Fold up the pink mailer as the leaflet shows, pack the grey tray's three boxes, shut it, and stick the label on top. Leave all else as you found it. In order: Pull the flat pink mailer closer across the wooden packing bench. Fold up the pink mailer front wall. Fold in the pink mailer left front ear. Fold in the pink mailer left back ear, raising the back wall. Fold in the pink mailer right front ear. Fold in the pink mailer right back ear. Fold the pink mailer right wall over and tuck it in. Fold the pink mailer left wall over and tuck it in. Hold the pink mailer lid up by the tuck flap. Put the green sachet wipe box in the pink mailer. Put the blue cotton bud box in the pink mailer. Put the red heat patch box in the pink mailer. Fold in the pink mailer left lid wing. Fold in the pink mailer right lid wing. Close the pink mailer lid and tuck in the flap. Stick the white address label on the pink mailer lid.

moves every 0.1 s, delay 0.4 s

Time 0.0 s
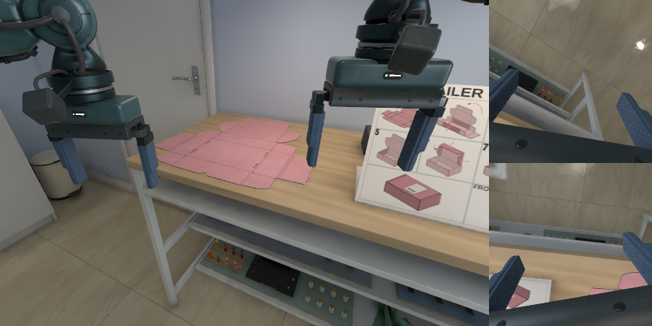C529 R541542320500600500401500510110e600500276 L451554328500600500400500509110e392510284 E505529

hold
E490500
E466498
E433497
E400495
E379495
E372494
E383495
E410496
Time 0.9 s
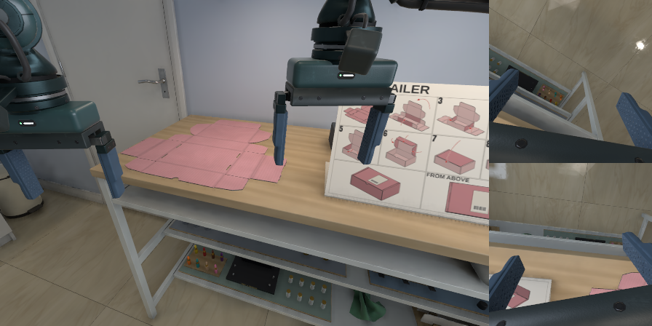C529 R519542327500600500401500487110e587500297 L431554314500600500401500485110e383511257 E492529

E447498
hold
hold
hold
hold
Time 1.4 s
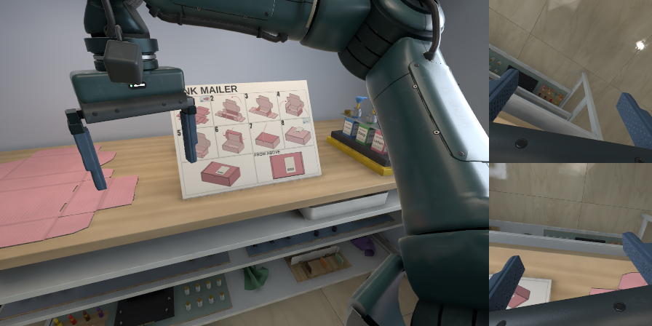C527 R465543321500600500423500436110e538500332 L397554262500600500424500435110e388511189 E460527

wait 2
R500499500 L500499500
R500495500e500495500 L500495500e500495500
R500487500e500487500 L500487500e500487500
R500479500e500480500 L500479500e500480500
R500475500e500477499 L500475500e501477500
R500475500e500478499 L500475500e501478500
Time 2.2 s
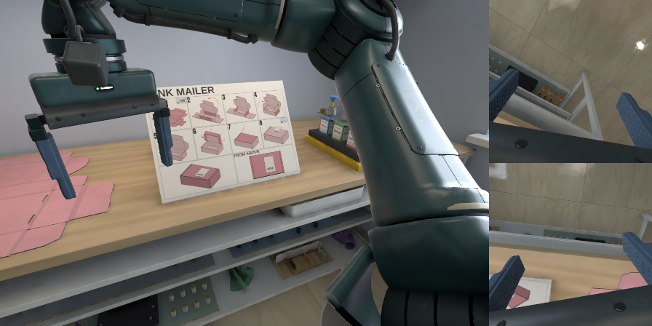C527 R462543320500600500425500434110e535500333 L396554259500600500426500432110e389511186 E458527

R500478500e500480500 L500478500e500480500
R500480500e500480500 L500480500e500480500
R500482500e500480500 L500481500e500480500
R500485500e500481501 L500484500e499481500
R500491500e501486502 L500491500e499486500
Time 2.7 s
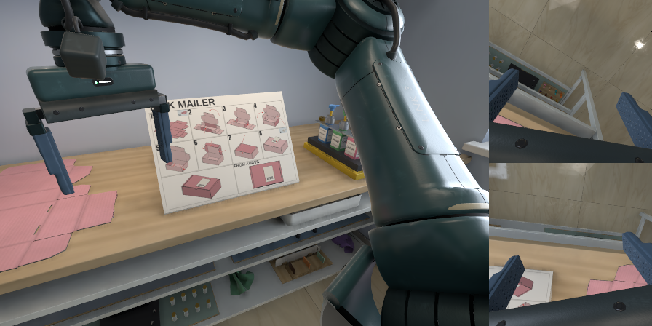C527 R462541320500600500425500434110e535499333 L396552259500600500426500432110e389509186 E458527

R500497500 L500498500
hold
hold
hold
hold
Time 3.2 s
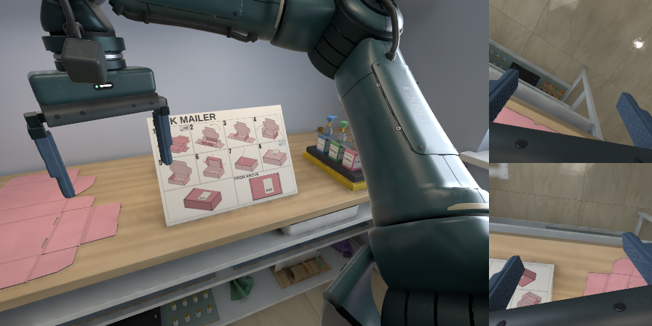C527 R462543320500600500425500434110e535500333 L396555259500600500426500432110e389511186 E458527

B500501500
B501503498
B503507497
B505510495
B506513494
B507516492
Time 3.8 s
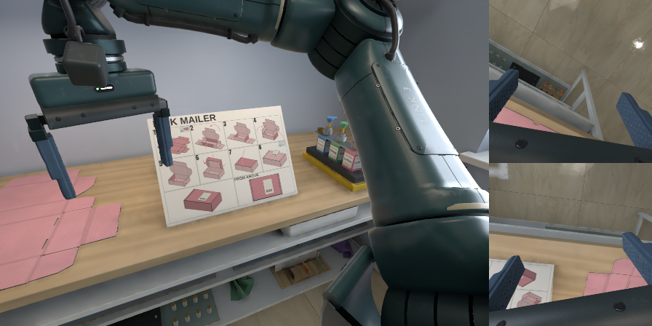C527 R462543320500600500425500434110e535500333 L396554259500600500426500432110e389511186 E458527

B508520491
B509523489
B510525488
B511527487
B512529486
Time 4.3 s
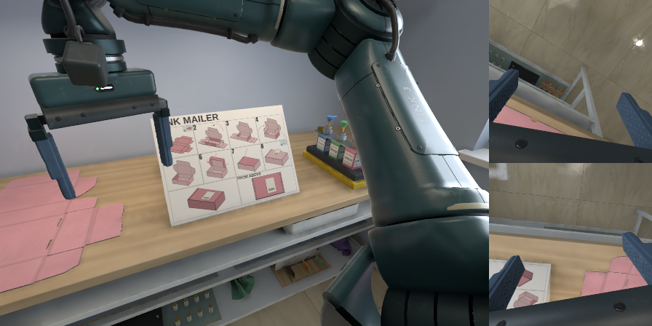C527 R462543320500600500425500434110e534500333 L396554259500600500426500432110e388511185 E458527

B513532485
B514534484
B515535483
B516536483
B516537482
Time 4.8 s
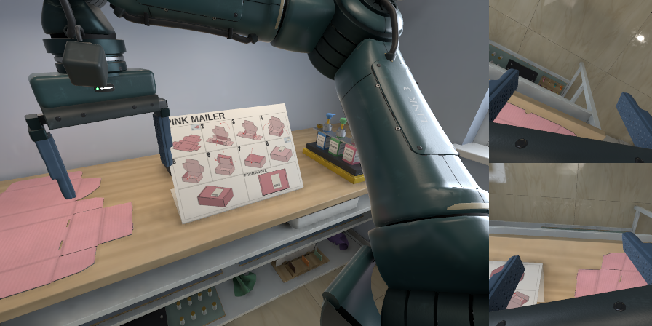C527 R462543320500600500425500434110e534500332 L396554259500600500426500432110e387511186 E458527

B516538482
B517539481
B517539481
B517539481
B516538482
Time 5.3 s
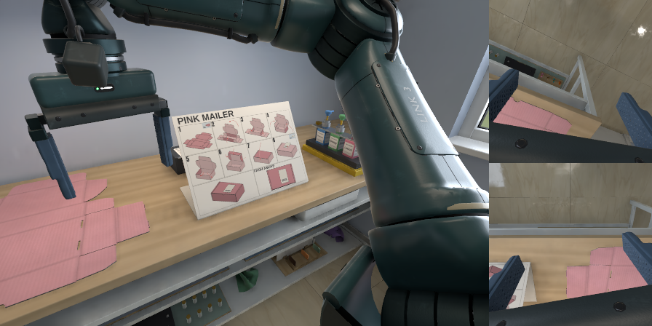C527 R462543320500600500425500434110e533500332 L396554259500600500426500432110e387511186 E458527

B516538482
B515537483
B515535483
B514533484
B514532485
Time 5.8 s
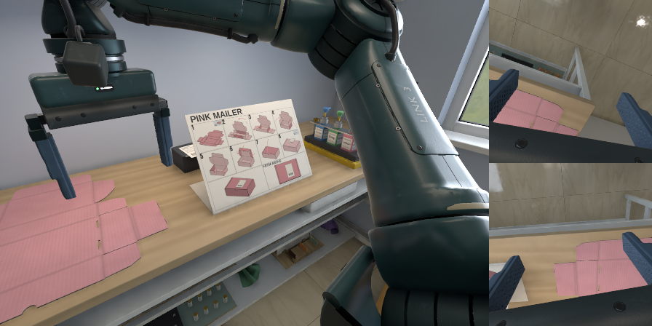C527 R462543320500600500425500434110e534500332 L396554259500600500426500432110e387511186 E458527

B513531486
B512528486
B510525487
B509523489
B508520491
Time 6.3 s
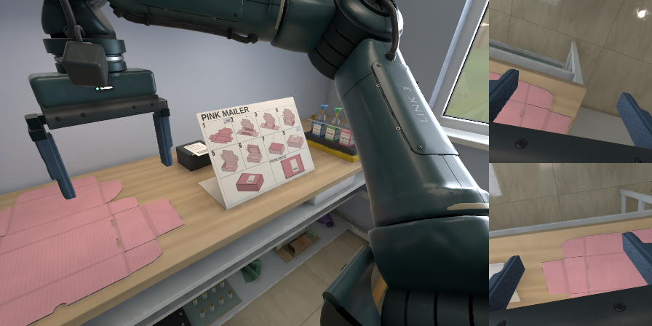C527 R462543320500600500425500434110e534500332 L396554259500600500426500432110e387511186 E458527

B507517492
B506514493
B505511495
B503508496
B502505498
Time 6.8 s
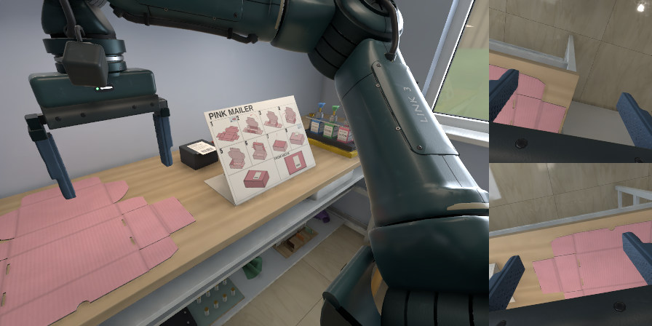C527 R462543320500600500425500434110e535500333 L396554259500600500426500432110e388511186 E458527

hold
hold
hold
hold
hold
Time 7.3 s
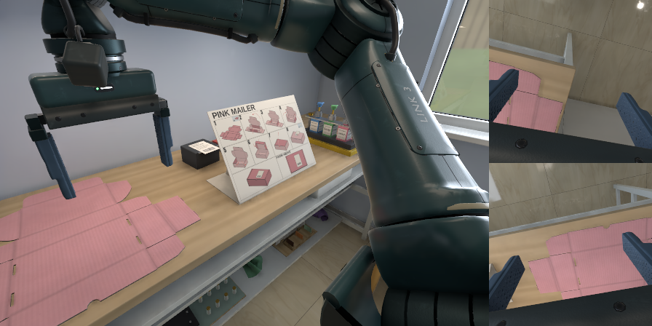C527 R462543320500600500425500434110e535500333 L396554259500600500426500432110e389511186 E458527

E505501
E526509
E558520
E590531
E610538
E612538
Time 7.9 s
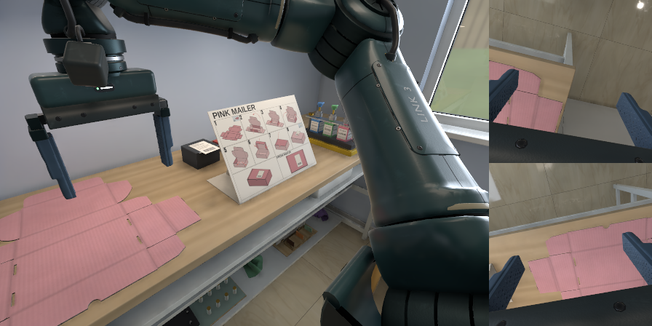C527 R463543320500600500424500435110e536500333 L397554260500600500425500433110e389511187 E459527

E594532
E561521
hold
hold
hold
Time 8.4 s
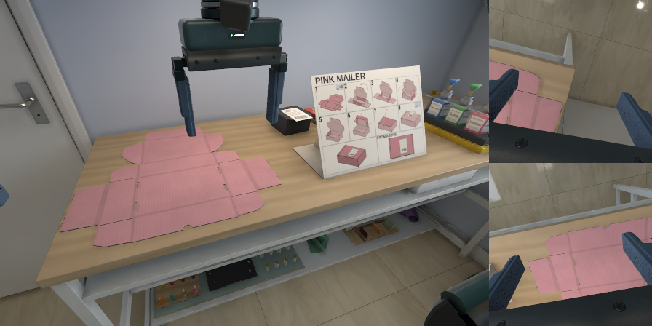C537 R510539328500600500402500478110e580497305 L423551307500600500403500476110e381508246 E487537

hold
hold
hold
R505517517502502500460 L504514518503502500460
R509534534505505501460 L509527536506505501460
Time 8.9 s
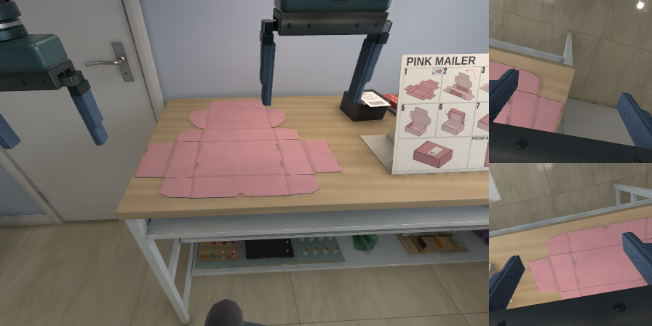C540 R525538326500600500400500493110e591496293 L436550319500600500400500492110e385507265 E496540

R512542542506506502460 L511533544506506502460
R512541541506505502460e505517510 L511532543507506501460e515505525
R511539539506505501460 L511532542507506501460
R511539539506506501460 L511532543508506501460
R512541540506506501460 L511533543508505501460
R512541541507505501460 L510532543508505501460
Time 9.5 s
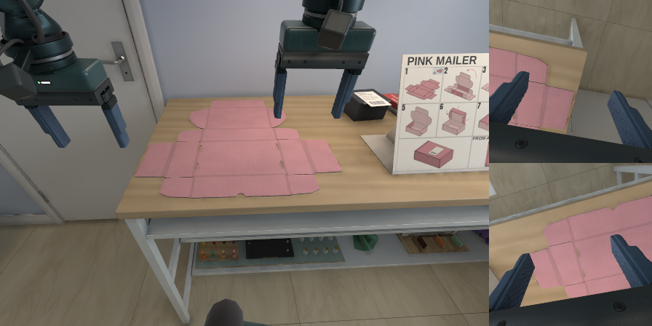C540 R529555342499600507400499501077e593504297 L440563335498600509400498500080e390509275 E496540

R511540540507505501460 L510532543507506501460
R511540540506506501460e494519512 L511532543507506501460e521515523
R511540540506506502500e492519512 L511532543508506500465e522516523
R511539540506505501500 L511531543508505501500
R511539539506505501500 L510532542508505501500
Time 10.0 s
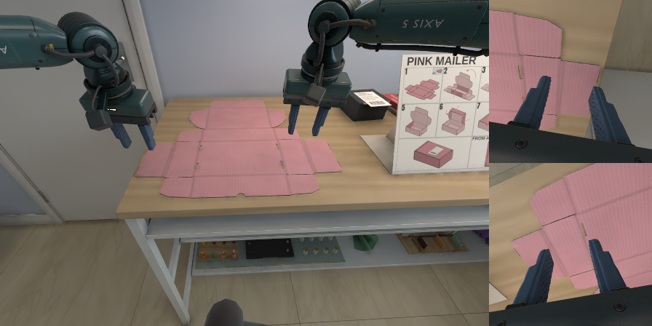C540 R536577364498598519401496510032e593515304 L445580359497598522401495510035e400517290 E496540

R510537537506505501500 L510530540507505501500
R507523523504503501500 L506518525505504500500
R502507508 L503505509
L500498501501500500500
hold
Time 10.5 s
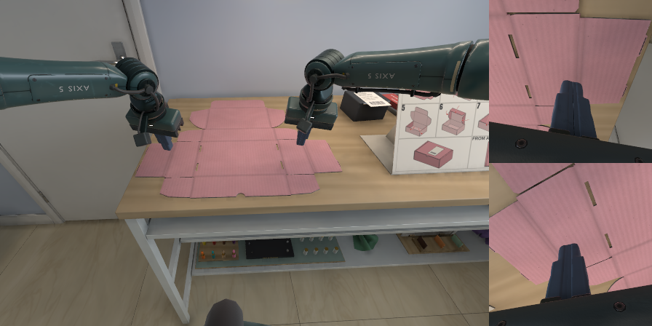C540 R542598385499596529402493520000e587527311 L451598381498594534402491519000e413528301 E496540

hold
R500514500 L500514500
R500526500 L500525500
R500525500 L500525500
R500515500 L500514501
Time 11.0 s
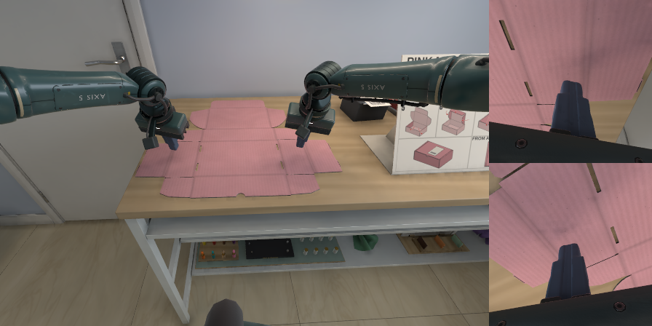C540 R543600387499595530402492520000e587529312 L451599384498593536403491520000e414530302 E496540

R500506500 L500506500
R500506499500500500500 L500505498
R500505491 L501505491
R501505482 L501505481
R501506473 L502505471
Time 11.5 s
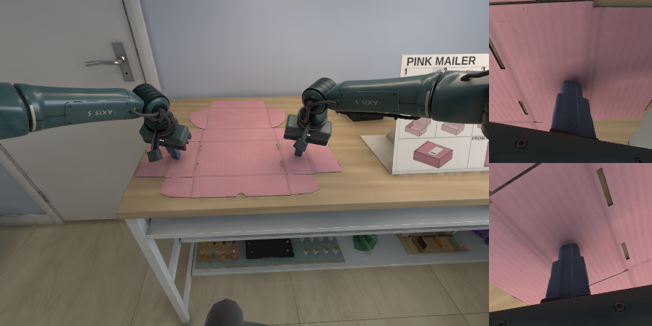C540 R543608387498595531402492520000e586533313 L451607384499593536403491520000e415534304 E496540

R502506469e516491491 L502505466498499500500
R502506465499499500500e517488489 L502505463
R502506462 L502505461e485487488
R502506461 L501505460
R502506462e519502489 L501505461498499500500
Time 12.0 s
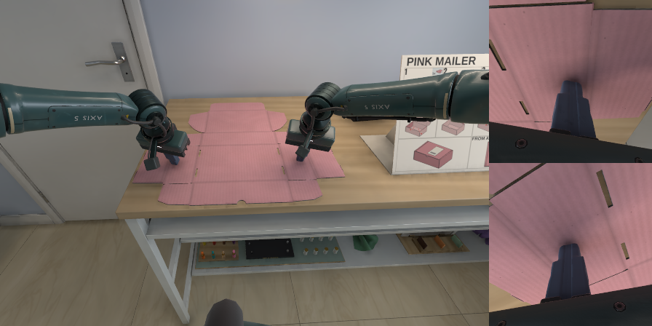C540 R543608378498595532402491520000e592529310 L452607374499593537402491519000e409530300 E496540

R502506464498499499500e520507489 L501505463
R503505466 L502505464
R502505470 L501505468
R502505476 L501505474498499501500
R501505485 L500505484
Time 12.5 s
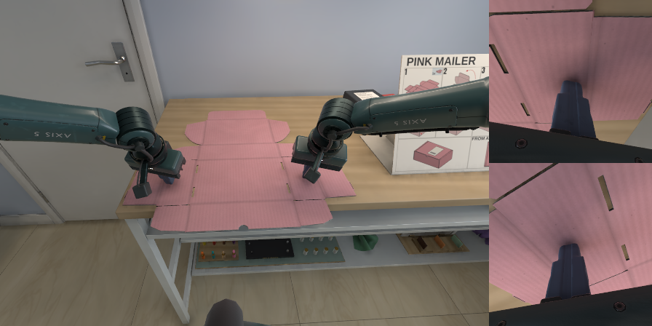C540 R544608360498594533402491519000e602527303 L453607355499593537402491518000e401524293 E496540

hold
hold
R501505497498500500500
R501504497498500500540 L500503498
R501497497498500500540 L500497498
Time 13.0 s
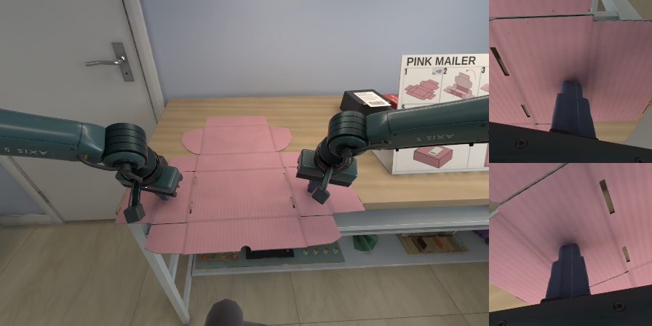C540 R544608350498595532402492518000e606527300 L454607345498593537402491517000e398523291 E496540

R499489495499503501540 L502490498498500498500
R489478484501517509540 L518487500492500489500
R477472469501532517540 L536489501486498480500
R470479461501539520540e504501497 L545492503483498475500
R466489460502540520540e498518507 L546492503482498474500
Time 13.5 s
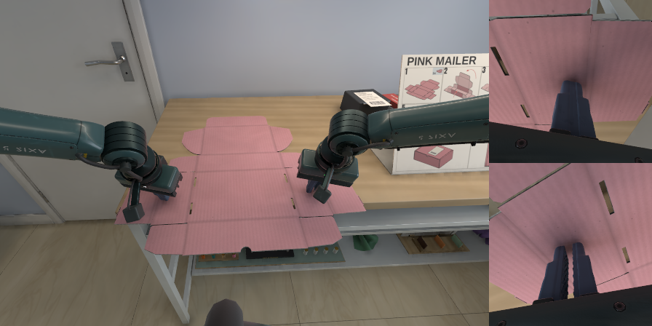C540 R544606349498595531402491520016e607526299 L454605344499594535402492518000e397522290 E496540

R464500462502540520533e493536516 L544493503483498474500
R464508464502539520500e481547523 L543496502483498475500
R463512465502539521500e471552526 L540507502483497475500
R464512465502539521500e459548525 L536517502484497476500
R475508476501527514500e467528518 L523520501489498483500
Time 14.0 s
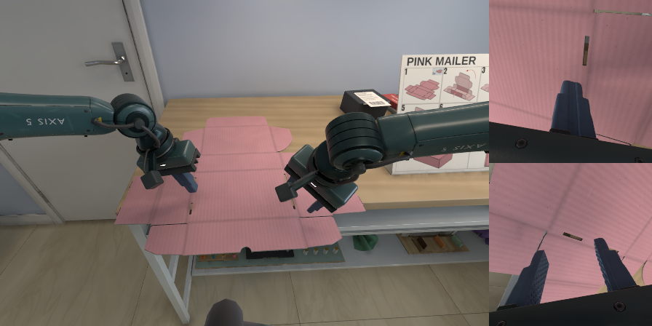C540 R528598330489591539444462573061e607532301 L476601346539592508408538510000e400532295 E496540

R490502491500511506500 L509516500
L502511499
R501502500 L500507499
hold
hold
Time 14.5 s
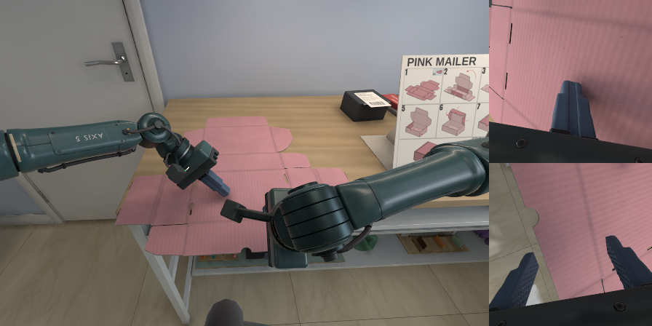C540 R514603316488587548500451587076e593551311 L491608347567573491426567495000e405550299 E496540

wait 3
R501501502
hold
hold
R500500500
hold
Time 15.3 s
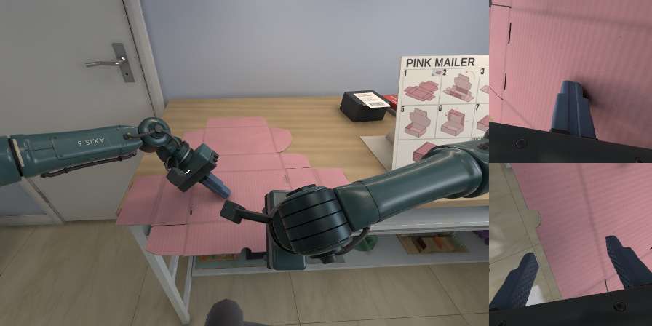C540 R514603316487587548499452588076e593551311 L491608347568573491427568495000e404550299 E496540

R499504502
R498515506
R498523510
R498522512
R498514511
R499503508
R500493506
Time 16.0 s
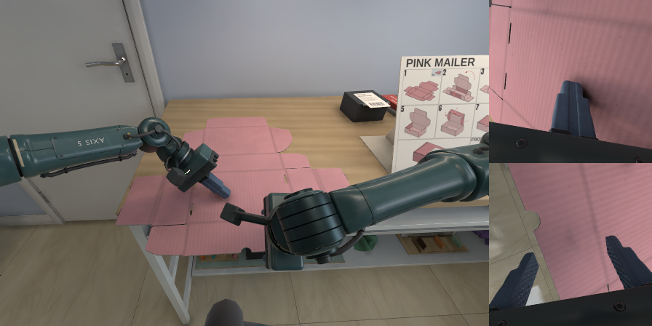C540 R514609318488587548499452588076e593554310 L491608347568573491427568495000e404550299 E496540

R500485505
R500481505
R499479508499500500500
R499479512496500500500
R498481516491500500500
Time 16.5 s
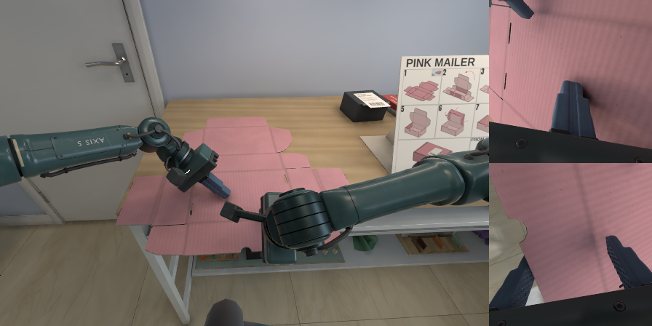C540 R513609322488587547499452588077e593554310 L491608347568573491427568495000e404550299 E496540

R498485519486499499500
R497488521484499499500
R497491522482499500500
R497496523481498500500
R498501520481498500493
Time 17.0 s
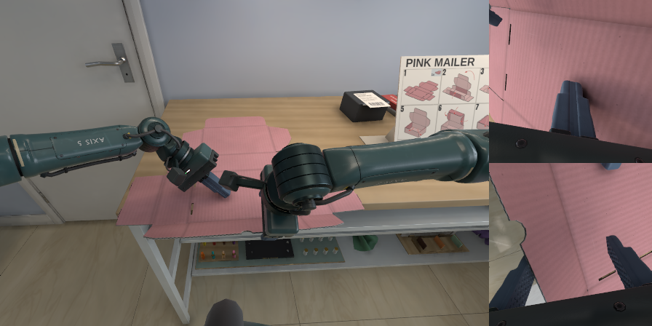C540 R513600327489593535497464593077e594548310 L491608348568573492427568495000e404550299 E496540

R500507515486499500500
R502511509492499500484
R502513502496500499500
R501513497499500499482
R500513494
